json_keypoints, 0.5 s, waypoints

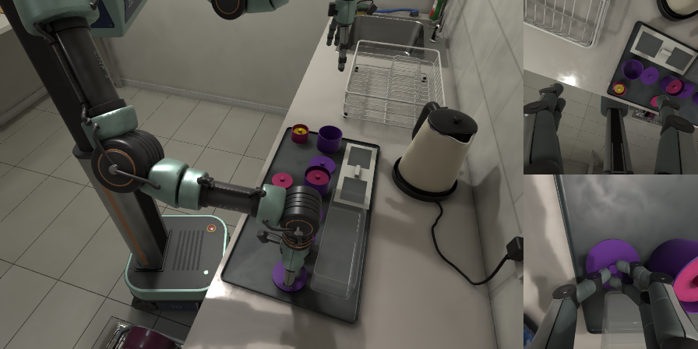R 470 -459 31, 0 0 -100, 31 95 0, 0, tips 0 -9 144, 12 15 146, -12 3 144. L 619 88 291, 0 0 -100, 0 -100 0, 126, tips 0 75 145, 12 -74 147, -12 -74 147. Base. Camera 401 -802 726, 0 69 -73, 100 0 0
{"right": {"points": [470.1, -458.6, 150.5, 466.4, -468.6, 30.5, 472.7, -449.2, 30.5], "thumb": [0.0, -8.5, 144.4], "index": [11.5, 14.9, 146.5], "middle": [-11.5, 3.2, 144.2]}, "left": {"points": [618.9, 87.4, 410.9, 618.7, 14.6, 290.8, 618.6, 160.7, 291.1], "thumb": [0.0, 75.1, 145.4], "index": [11.5, -74.1, 146.5], "middle": [-11.5, -74.1, 146.5]}, "base": [0.0, 0.0, 0.000]}

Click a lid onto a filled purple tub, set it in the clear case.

{"right": {"points": [473.5, -446.0, 211.2, 469.9, -455.9, 91.3, 476.1, -436.9, 91.2], "thumb": [0.0, -2.8, 141.8], "index": [11.5, 6.1, 143.6], "middle": [-11.5, 2.8, 144.1]}, "left": {"points": [618.8, 87.4, 411.0, 618.5, 14.6, 290.8, 618.4, 160.7, 291.2]}, "base": [0.0, -0.1, 0.000]}
